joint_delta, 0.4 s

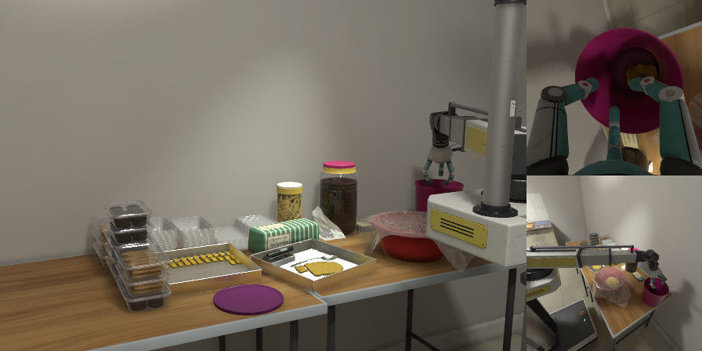R joints 27 155 133 -7 -69 -157, 764 -399 190, 27 -27 -92, -60 70 -38, 52, tips 0 -34 147, 30 17 147, -30 17 146. Torso joints 657. Camera -907 1098 614, 90 -40 -19, -41 -91 -1

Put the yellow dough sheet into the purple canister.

R506464464538675486505t500496500i504502500m497502500
